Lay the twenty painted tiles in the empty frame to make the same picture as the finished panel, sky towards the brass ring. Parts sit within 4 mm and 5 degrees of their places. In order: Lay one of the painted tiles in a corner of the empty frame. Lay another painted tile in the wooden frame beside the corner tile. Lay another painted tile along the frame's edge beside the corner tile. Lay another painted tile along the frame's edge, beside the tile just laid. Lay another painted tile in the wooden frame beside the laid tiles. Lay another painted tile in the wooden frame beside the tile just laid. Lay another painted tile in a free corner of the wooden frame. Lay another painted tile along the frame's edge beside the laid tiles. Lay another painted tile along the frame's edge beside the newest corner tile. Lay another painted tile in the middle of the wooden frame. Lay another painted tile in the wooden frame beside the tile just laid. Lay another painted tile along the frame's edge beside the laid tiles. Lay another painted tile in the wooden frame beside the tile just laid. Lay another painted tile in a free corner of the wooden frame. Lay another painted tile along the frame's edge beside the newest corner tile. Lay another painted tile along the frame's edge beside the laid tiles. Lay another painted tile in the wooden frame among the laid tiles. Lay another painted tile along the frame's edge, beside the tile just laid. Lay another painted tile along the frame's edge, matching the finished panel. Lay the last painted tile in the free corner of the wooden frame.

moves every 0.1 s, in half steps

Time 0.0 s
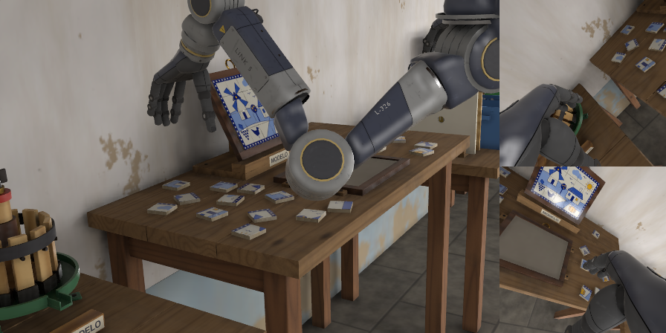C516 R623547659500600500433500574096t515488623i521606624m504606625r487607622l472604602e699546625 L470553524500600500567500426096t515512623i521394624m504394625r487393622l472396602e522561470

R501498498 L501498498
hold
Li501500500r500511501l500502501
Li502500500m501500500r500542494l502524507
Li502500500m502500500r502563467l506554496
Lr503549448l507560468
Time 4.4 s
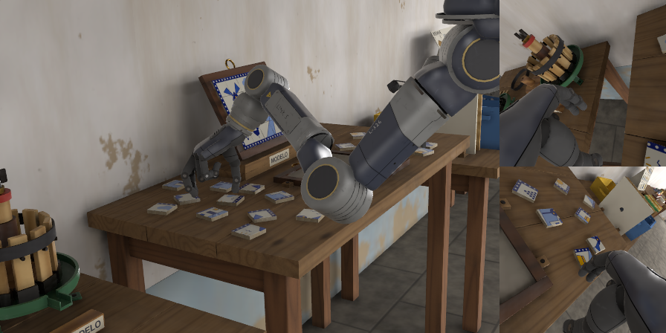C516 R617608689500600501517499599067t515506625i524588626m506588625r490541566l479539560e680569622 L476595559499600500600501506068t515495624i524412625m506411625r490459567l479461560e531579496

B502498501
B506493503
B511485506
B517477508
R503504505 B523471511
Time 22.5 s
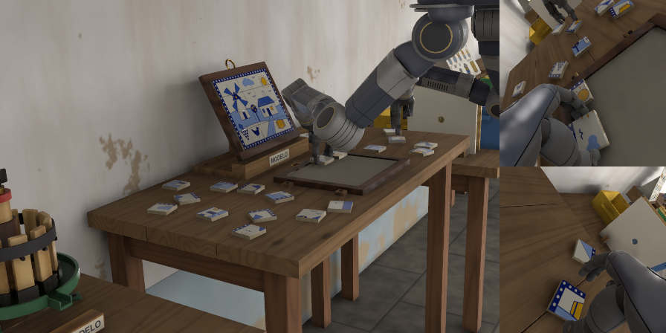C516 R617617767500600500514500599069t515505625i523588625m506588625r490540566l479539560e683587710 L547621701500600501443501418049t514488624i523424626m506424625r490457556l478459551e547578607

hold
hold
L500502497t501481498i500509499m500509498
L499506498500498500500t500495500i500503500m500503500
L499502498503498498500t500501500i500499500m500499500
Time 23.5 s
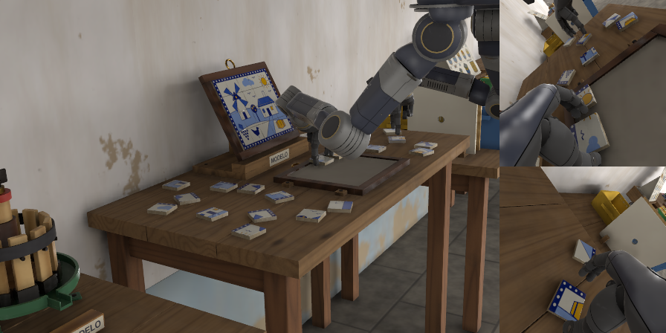C516 R617617767500600500514500599069t515505625i523588625m506588625r490540566l479539560e683587710 L548619701510599514444517419063t514494624i523416626m507416626r490457557l478459552e550582602

L516498518505502496500t501503500r500502507l500501504
L517500525t500498500r500501504l500500502
L515500522t500495500r500500503l500500502
L510500513t500494500r500500502
L505500506
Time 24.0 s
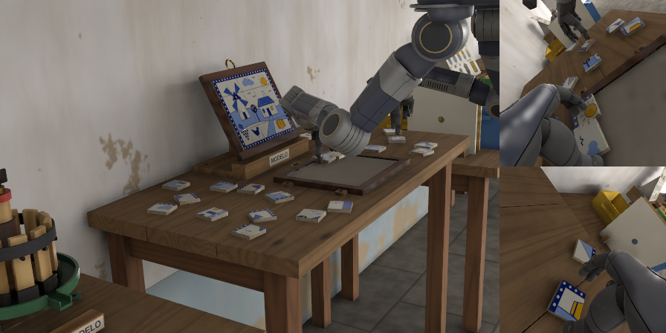C516 R617617767500600500514500599069t515505625i523588625m506588625r490540566l479539560e683587710 L552619706511598515443519420071t515497624i523412626m507412625r490459564l478461557e551581606

L502496499t500495500r500500502l501500502
L501484494r500501501
L497470490500498500500t501495501r500501501
L491464479494494505500r500501501l500500501
L486468463486488511500t501499500
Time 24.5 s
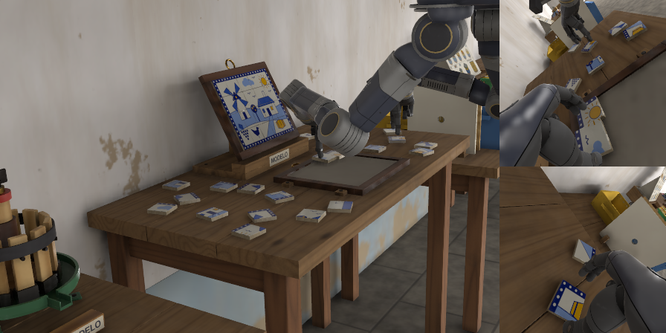C516 R617617767500600500514500599069t515505625i523588625m506588625r490540566l479539560e683587710 L551614705509599514445517418066t515492625i523412626m507412625r490460566l479461559e549580605

L473484434479480512500t500502500e485498458
L463500412476472511500e492506442
L455500398476466511500
L450494389477464510500
L449494385482464506500
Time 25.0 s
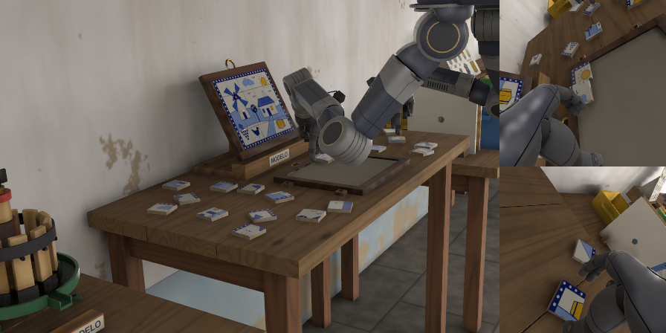C516 R617617767500600500514500599069t515505625i523588625m506588625r490540566l479539560e683587710 L539612680497600494469493405068t515494625i523411626m507412625r490460566l478461559e549583589

L449498385488464502500
L448500383493464501500e535520431
L447498381494464499500
L445498383496464498500
L446500384497464500500
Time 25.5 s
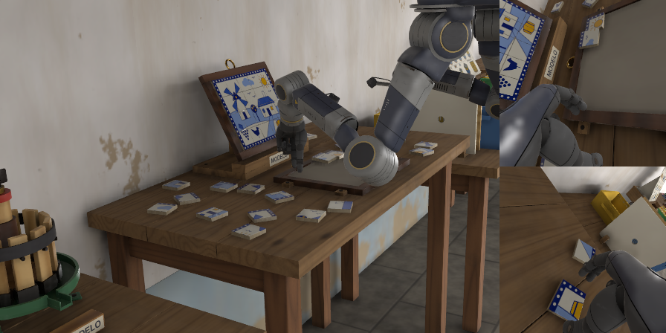C516 R617617767500600500514500599069t515505625i523588625m506588625r490540566l479539560e683587710 L524611648501599487504487401068t515494625i523411626m507412625r490460566l478461559e561590571

L448500383498464501500
L450500382500464500500
L447500381503464500500e538506470
L447502381503464500500e532502472
L448502383504464502500e527502479
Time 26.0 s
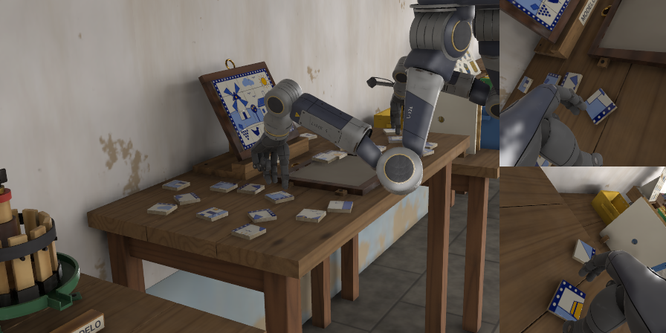C516 R617617767500600500514500599069t515505625i523588625m506588625r490540566l479539560e683587710 L509612615505599490538489408068t515494625i523411626m507412625r490460566l478461559e574593562

L451502383505464503500e524502481
L450502382507464505500e518498481
L449502385506466508500
L456506397505470506500
L466510415505474506500
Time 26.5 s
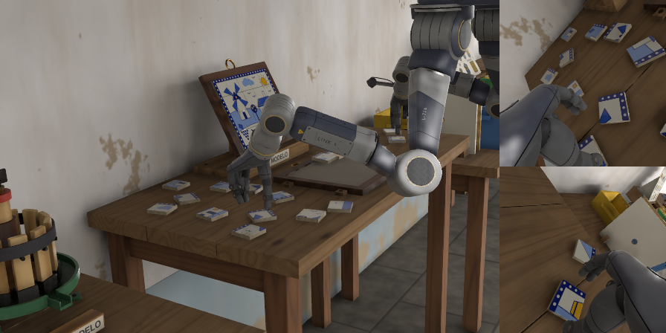C516 R617617767500600500514500599069t515505625i523588625m506588625r490540566l479539560e683587710 L495613584503600498567497426068t515494625i523411626m507412625r490460566l478461559e578592558

L477516442505480506500
L487520464504488505500
L495514484
hold
hold
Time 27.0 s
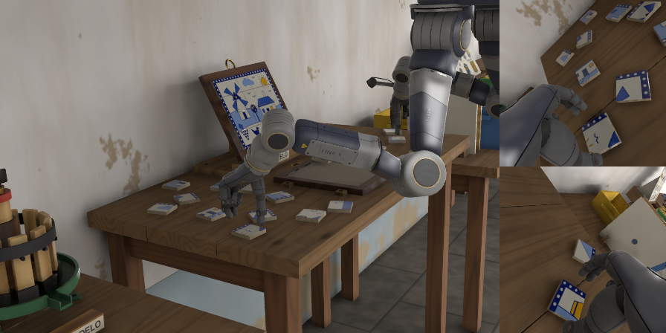C516 R616617767500600500514500599069t515505625i523588625m506588625r490540566l479539560e683587710 L491617575500600501574501433068t515494625i523411626m507412625r490460566l478461559e580593558

hold
L502498499
hold
R494492492500496500500
R480476478501490502500
R456474458501480502500
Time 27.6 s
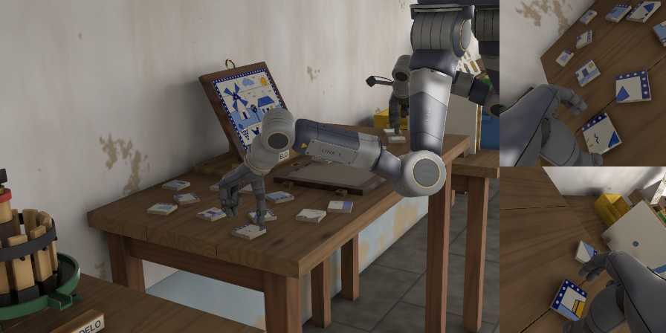C516 R614614764500600501511499599069t515505625i523588625m506588625r490540566l479539560e682587711 L491617575499600501574501433068t515494625i523411626m507412625r490460566l478461559e580593558

R433488438500470500500e478498515
R418498422500460500500e472498517
R410498416500456500500e464500519
R405498412500454500500e453498522
R404500411500454500500e446494525
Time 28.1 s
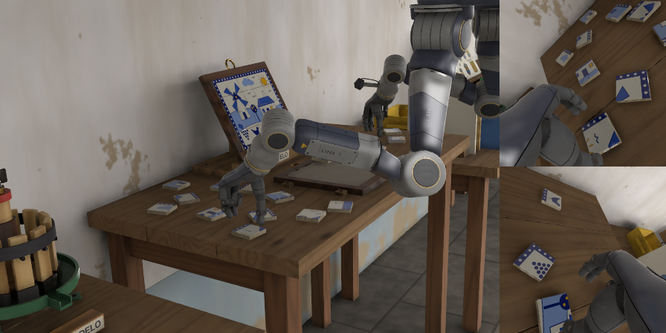C516 R591613743500600501473499596069t515505625i523588625m506588625r490540566l479539560e673586716 L491617575500600501574501433068t515494625i523411626m507412625r490460566l478461559e580593558

R404500411500454500500e439492526
R404498411500454503500e433490522
R405498409501454504500e431488519
R406498411504454505500e427486517
R413498419505458506500e429484510
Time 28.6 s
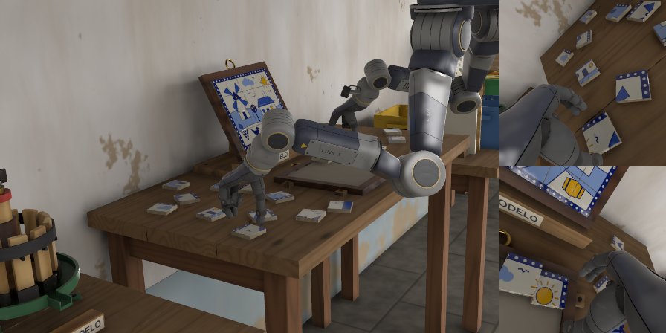C516 R563613718498600503434497575069t515505625i523588625m506588625r490540566l479539560e654583722 L491617575500600501574501433068t515494625i523411626m507412625r490460566l478461559e580593558

R423498428505464506500e440486504
R444504445502472506500e456490499
R464514465502480506500
R482516484501490504500
R496508495500496503500
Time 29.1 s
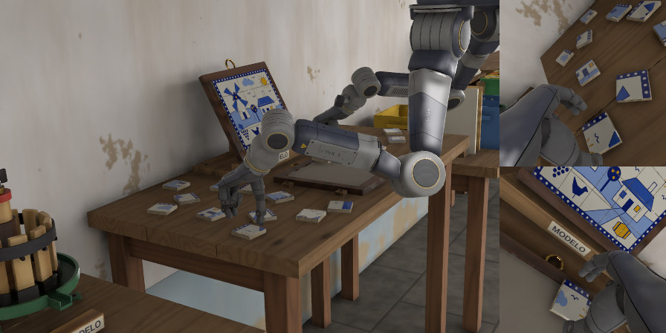C516 R548615705494600505418492557069t515505625i523588625m506588625r490540566l479539560e643581722 L491617575500600501574501433068t515494625i523411626m507412625r490460566l478461559e580593558

hold
hold
R503500500
hold
R504500502
hold
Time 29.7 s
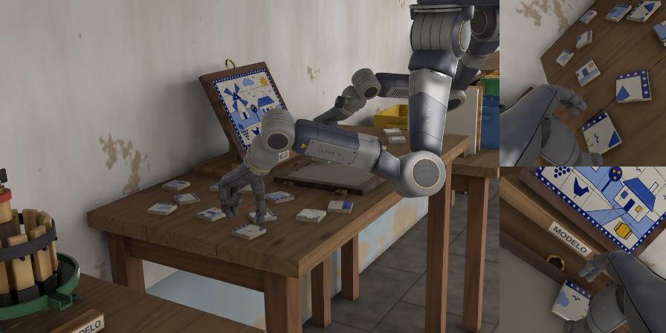C516 R548615705493600505418492557069t515505625i523588625m506588625r490540566l479539560e644581722 L491617575500600501574501433068t515494625i523411626m507412625r490460566l478461559e580593558

hold
hold
R503510500
R503522500
R503524500
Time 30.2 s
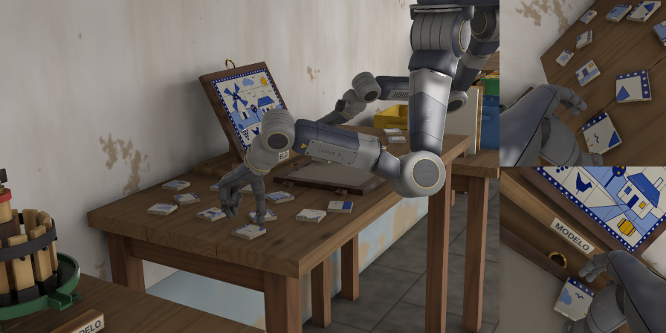C516 R549619705493600505418492557069t515505625i523588625m506588625r490540566l479539560e645582721 L491617575500600501574501433068t515494625i523411626m507412625r490460566l478461559e580593558

R503518500
R509508495
R518500491
R520498489
R514500492e504500502
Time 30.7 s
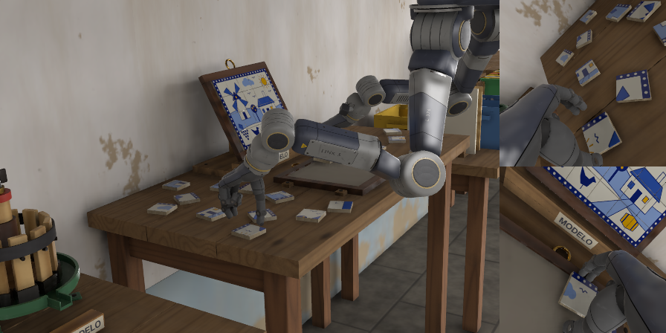C516 R551620703493600505418492557069t515505625i523588625m506589625r490540566l479539560e648584720 L491617575500600501574501433068t515494625i523411626m507412625r490460566l478461559e580593558

R509500495
R504498499501502502500
R500496503507502509500
R498492504514500517500
R495494507510500513500t500501500
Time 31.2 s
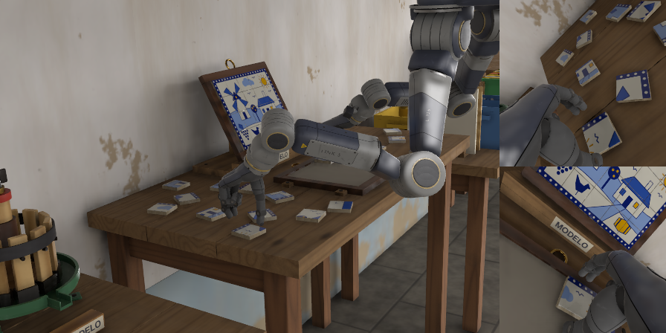C516 R551619704485598511420482557069t515504625i523588625m506589625r490540566l479539560e650585719 L491617575500600501574501433068t515494625i523411626m507412625r490460566l478461559e580593558

R489498509t500502500
R489500509
R491500507
hold
R500500503
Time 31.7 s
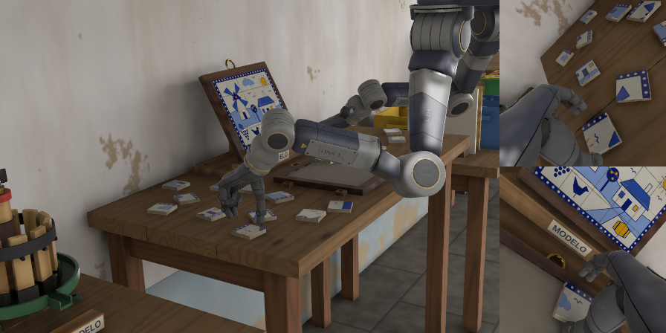C516 R548619705485598511420481557070t515503624i523588625m506589625r490540566l479539560e648585719 L491617575500600501574501433068t515494625i523411626m507412625r490460566l478461559e580593558

Rt501503500
hold
hold
R504484499t501504500
R512470498499502498500t501505500
R520466512495508494500t500504500e494486512
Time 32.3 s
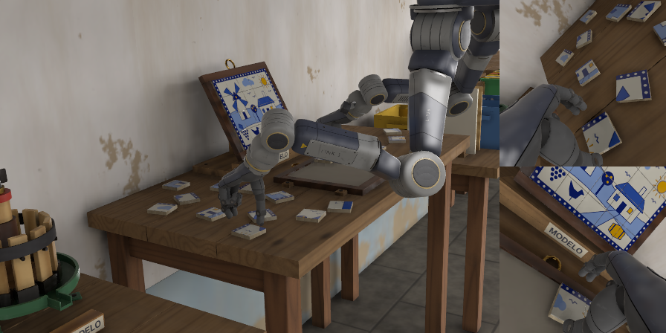C516 R550615706486598511420483558067t516507624i523588625m506589625r490540566l479539560e648584720 L491617575500600501574501433068t515494625i523411626m507412625r490460566l478461559e580593558

R532470528490514487500t500501500e498484517
R554484552485524484500t499498500e519494511
R574498571484536482500e538504503
R588500586483542485500e550506499
R598498591484544487500e556508497
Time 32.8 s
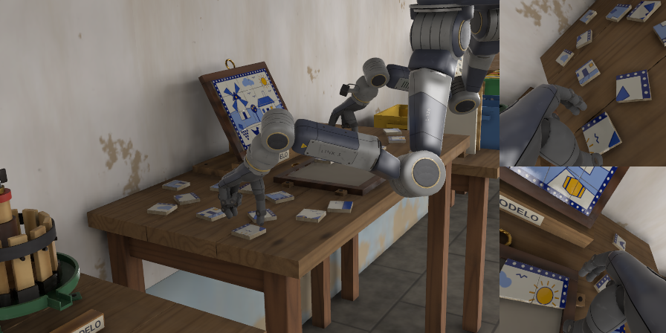C516 R569613723501600498441503581068t515506624i523588625m506589625r490540566l479539560e656583722 L491617575500600501574501433068t515494625i523411626m507412625r490460566l478461559e580593558

R600498591488546492500e561510490
R599498590496546498500e565510482
R599500590502546499500e563508476
R601500589502546499500e554508475
R599500590504546499500e550506476
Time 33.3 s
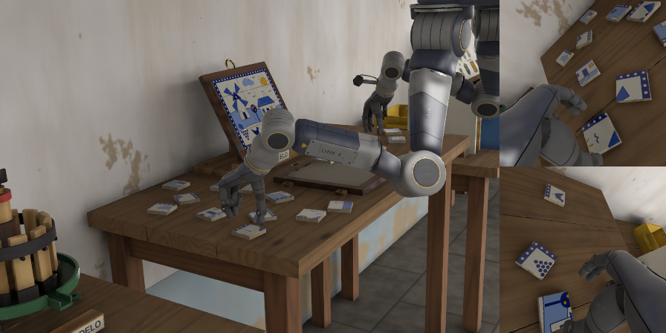C516 R596612748501600494482506598068t515505624i523588625m506589625r490540566l479539560e673586716 L491617575499600501574501433068t515494625i523411626m507412625r490460566l478461559e580593558

R597502587507544499500e542504479
R586506577507540499500e534502481
R572510562507534499500e525504483
R550516544507522499500e516504485
R531520526504514499500
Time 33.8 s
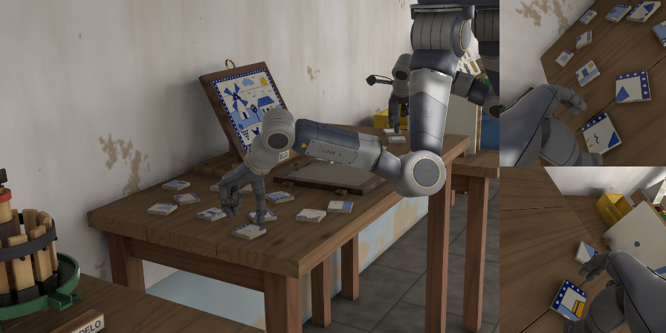C516 R616616766500600500512500599068t515505624i523588625m506589625r490540566l479539560e682587710 L491617575500600501574501433068t515494625i523411626m507412625r490460566l478461559e580593558

R516514510
R504504502503502500500
hold
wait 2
R502498499
hold
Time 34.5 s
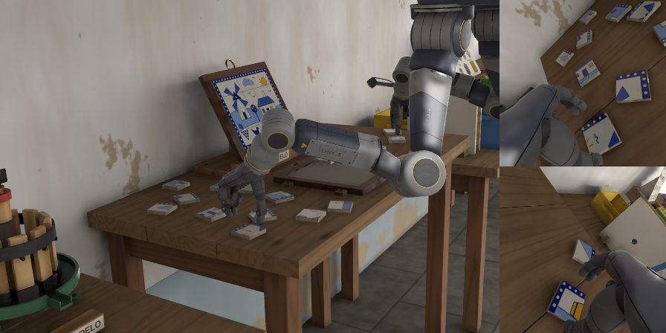C516 R617617767500600501515499599068t515505624i523588625m506589625r490540566l479539560e682588709 L491617575499600501574501433068t515494625i523411626m507412625r490460566l478461559e580593558

R500496497
hold
hold
hold
L507508502
L509516505
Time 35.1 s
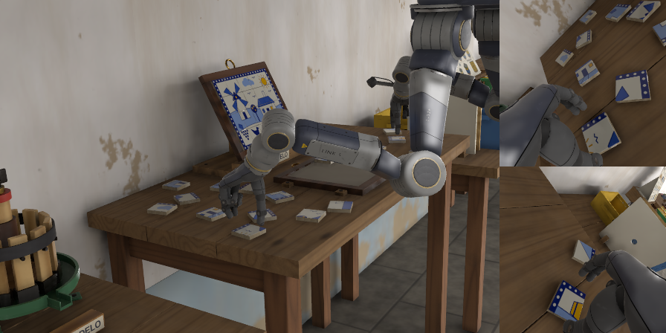C516 R616616767500600501515499599068t515505624i523588625m506589625r490540566l479539560e682588709 L492617575500600501574501433068t515494625i523411626m507412625r490460566l478461559e580593558

L508520504
L507522502
L503526500
L502528499500498500500
L502520499
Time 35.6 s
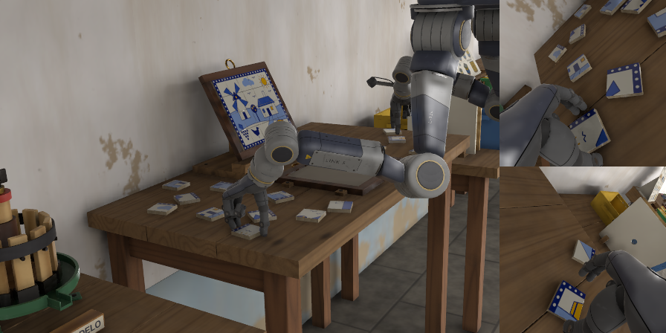C516 R616616767500600501514499599068t515505624i523588625m506589625r490540566l479539560e682588709 L493624576500600501574501433068t515494625i523412626m507412625r490460566l478461559e583595561

L502506499
R502500499 Lt500498500m500502500
Lt500493500i500502500m500504500r500500498l501500498
Lt501487500i500505500m500507500r500500497
Lt501477498i500510500m499512499r500500497l501500497
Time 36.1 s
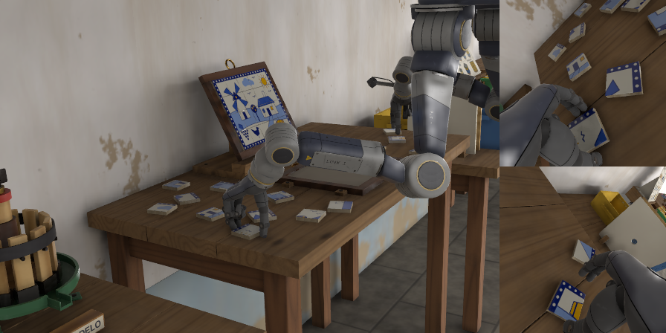C516 R617617767500600501514499599068t515505624i523588625m506589625r490540566l479539560e682588709 L493624576500600500574500433061t515491625i523415626m507416625r490460564l479461558e583595561

Lt502470496i500513499m499514498r500500497
Lt502472494i499513498m500513497r500500497l500500498
Lt501473494i499515498m500517496r500500497l500500498
Lt501473494i499515498m500517496r500500497l500499498
Lr500500497l500499498
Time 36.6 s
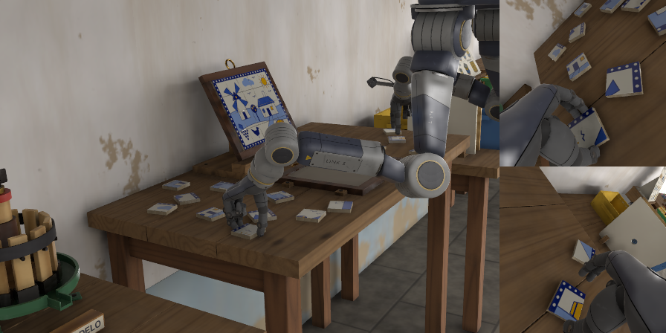C516 R617617767500600501514499599068t515505624i523588625m506589625r490540566l479539560e682588709 L493624576500600500575500433049t515484624i523420625m506420625r490460560l479460554e583595561

Lt501472493l500499498
hold
Lr500499498l500499498
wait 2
L503502500r499498499
L504486505500502500500
L509466511499506498500e494494487
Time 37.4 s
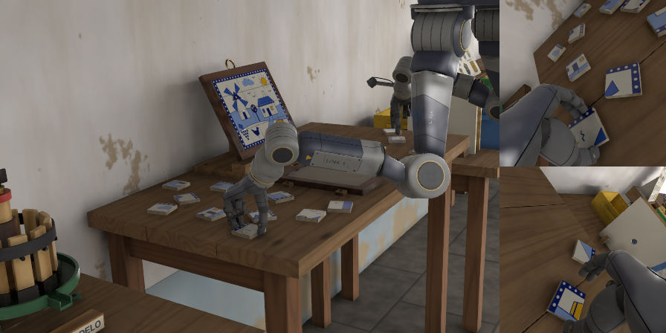C516 R617617767500600501514499599068t515505624i523588625m506589625r490540566l479539560e682588709 L493624576500600500574500433049t515484624i523420625m506420625r490458556l478459551e583595561

L520454532496512498500e492492486
L536454558493518495500
L549460584492526493500
L558468602492532493500
L563482608495534494500
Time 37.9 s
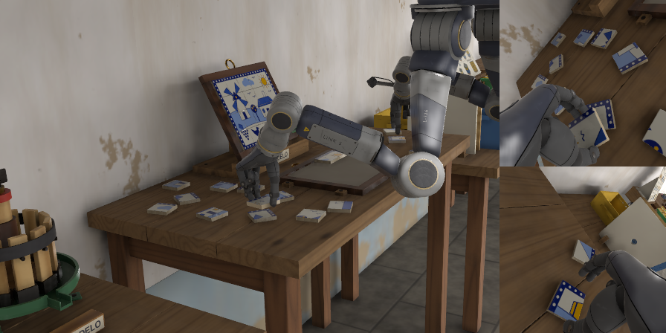C516 R617616767500600501515499599068t515505624i523588625m506589625r490540566l479539560e682588709 L503613595504600493559492419049t515484624i523420625m506420625r490458556l478458551e580595561

L563492608495536494500e491504515
L564496607495536497500e486500511
L563498606496534498500
L563498606496534498500
L564498607499534498500
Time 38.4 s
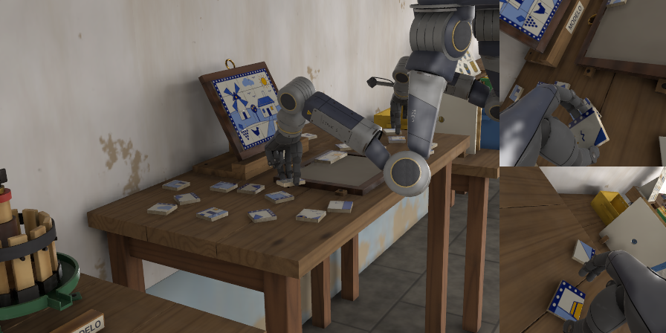C516 R617616767500600501514499599068t515505624i523588625m506589625r490540566l479539560e682588709 L521611625503599486528486405049t515484624i523420625m506420625r490458556l478458551e576595566

L564500607500534500500
L563500606500536500500e452488523
L562498604502536499500t503472494i499513498r500499500e446482528
L564500603504534499500e447482537
L565500604504534499500
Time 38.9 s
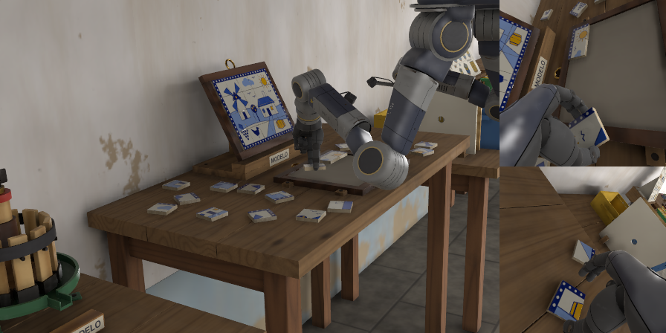C516 R617616767500600501514499599068t515505624i523588625m506589625r490540566l479539560e682588709 L539612655499599486494486401049t516485624i523420625m506421625r490457556l478458551e563592574

L563500606506534498500
L562500604509534498500
L562500604509534498500
L562500604510534497500
L560502601512534496500
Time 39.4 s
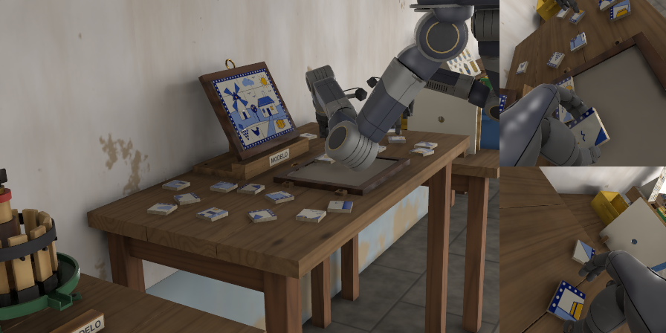C516 R617617767500600501515499599068t515505624i523588625m506589625r490540566l479539560e682588709 L557612685497600492461491408049t516485624i523420625m506421625r490457556l478458551e552585594

L551508590512530496500t501473494i499512498e485472571
L541514575512524496500
L528518552509516495500
L516520530508510497500
L504512512
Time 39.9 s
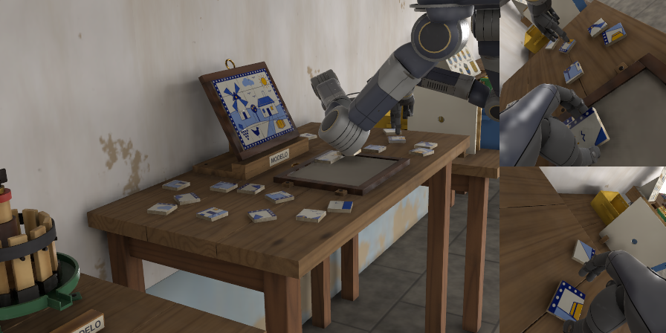C516 R617617767500600501514499599068t515505624i523588625m506589625r490540566l479539560e682588709 L568617703500600500443500418049t516485624i523420625m506421625r490457556l478459551e551580608

L500502500
hold
hold
hold
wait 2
L499500496
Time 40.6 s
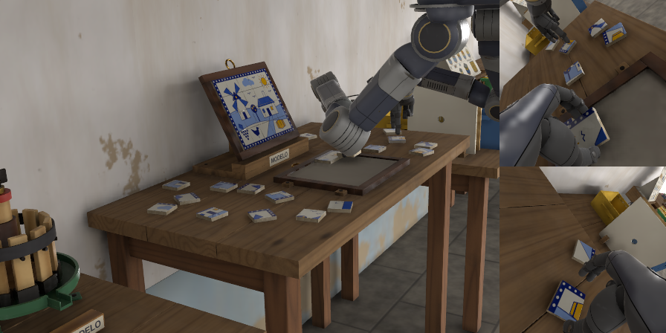C516 R617617767500600501514499599068t515505624i523588625m506589625r490540566l479539560e682588709 L567617704500600501443501418049t516485624i523420625m506421625r490457556l478458551e551580608

hold
L500498497
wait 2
L498510497500502500500
L495520494500504500500
L498518494500504500500
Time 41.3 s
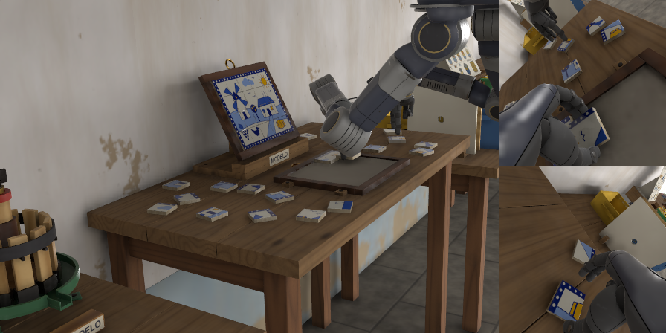C516 R617617767500600501514499599068t515505624i523588625m506589625r490540566l479539560e682588709 L567619703500600500442500419049t516485624i523420625m506421625r490457556l478458551e551581608

L500510497
L496506501
L494502502
L494498502t499472494
hold
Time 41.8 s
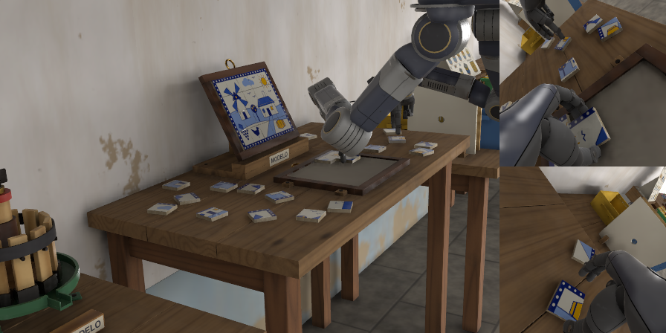C516 R617616767500600501515499599068t515505624i523588625m506589625r490540566l479539560e682588709 L567621704500600500441500419049t517485624i524420625m507421625r490457556l478458551e552581608

hold
L499500498500500500500
hold
L499498498
hold
L500498497
hold
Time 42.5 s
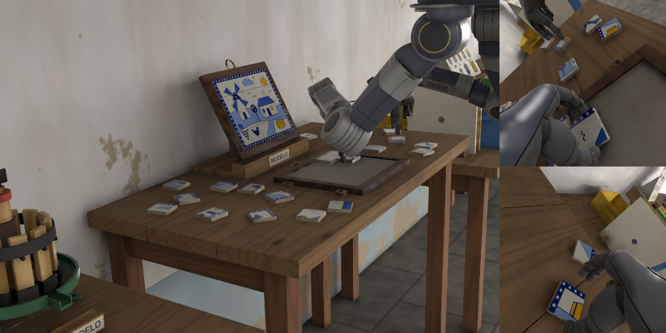C516 R617617767500600501514499599068t515505624i523588625m506589625r490540566l479539560e682588709 L567621703501600500441500419049t516485624i523420625m506421625r490457556l478459551e552581608

hold
hold
L500498497
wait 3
L497498500t499477495i499509499m500512497
L494498502503498500500t499491499i500504500m500505499
L493498501504498499500t500501500i500499500m500499500
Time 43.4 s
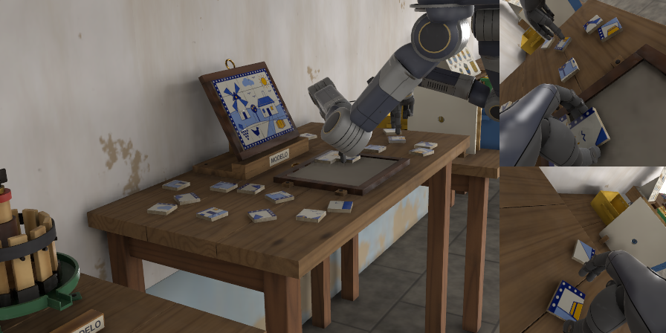C516 R617617767500600501514499599068t515505624i523588625m506589625r490540566l479539560e682588709 L567621704501600500441501419050t516486624i524420625m507421625r490457556l478459551e552581608

L492496499509500495500t499502500i500498500m500498500
L493492495515500490500t499503500i499497500m500497500
L499490493519498485500t499504500i500496500m500496500
L509492498517498486500t500509500i500492500m500493500r500500503l501502502
L513494507512498493500t500507500i500495500r500500504l501502506
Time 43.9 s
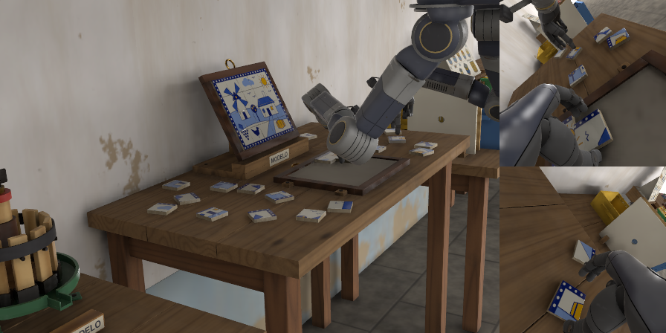C516 R617617767500600501514499599068t515505624i523588625m506589625r490540566l479539560e682588709 L566620704510599513443517420062t516492624i523414625m507415625r490457557l478459552e555586603

L518496519t500504500r500501504
L520498528502500499500r500504504
L516500523t499499500r500503504l500500502
L511498514r500502503l500500502
Lr500500502
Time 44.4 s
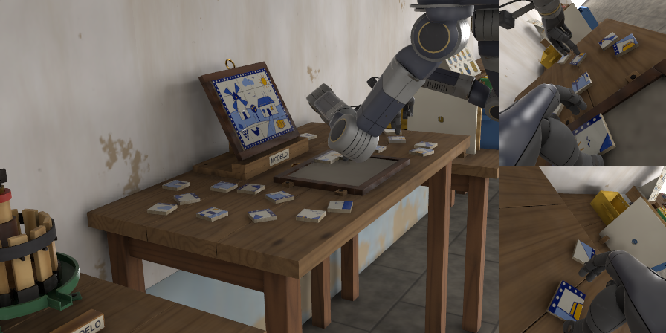C516 R617617767500600501514499599068t515505624i523588625m506589625r490540566l479539560e682588709 L571619710511598516443519420070t515497624i523412625m507412625r490461564l479461558e556585607

L500496497t500498500r500500502l500500502
L498484494t500497500
L495470491t500496500r500499501
L487464480495502504500t500498500
L477468467489504509500
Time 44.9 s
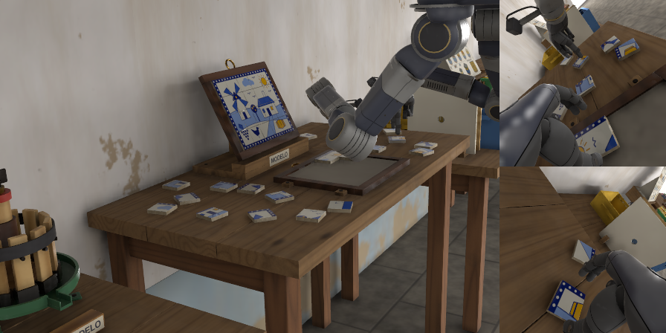C516 R617617767500600501514499599068t515505624i523588625m506589625r490540566l479539560e682588709 L569614708510598514443517420067t515494624i523412625m507412625r490460566l478461560e554583607

L461482444487510510500t500501500e472482484
L445498424486514508500e474488467
L435504411487516510500e478492459
L431504404487516510500
L429502401492516506500
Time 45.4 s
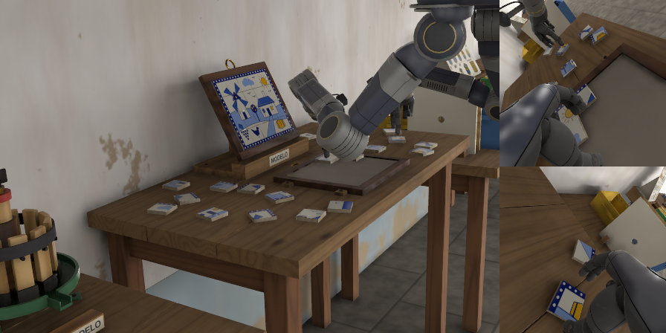C516 R617617767500600501514499599068t515505624i523588625m506589625r490540566l479539560e682588709 L553613687501600502433502426068t515494624i523412625m507412625r490460566l478461560e548581597

L428500399497518502500
L428500399498518501500
L426500400499518498500e487488452
L425500399499518498500e484482454
L425500399498518501500e485480458
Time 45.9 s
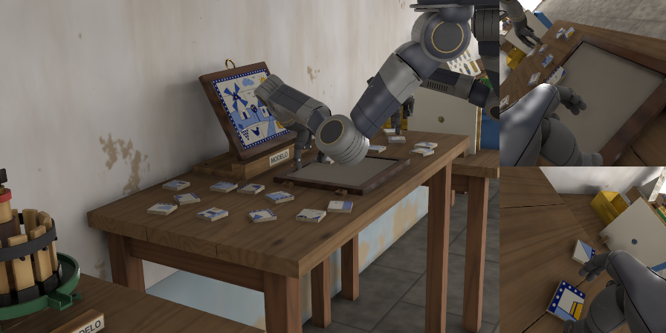C516 R617616767500600501514499599068t515505624i523588625m506589625r490540566l479539560e682588709 L532613660501600501421501438068t515494624i523412625m507412625r490460566l478461560e546580582

L426498400498518501500e483478462
L430498402500516500500e481474466
L437504414500514500500
L448508429499512498500
L465514449497508500500
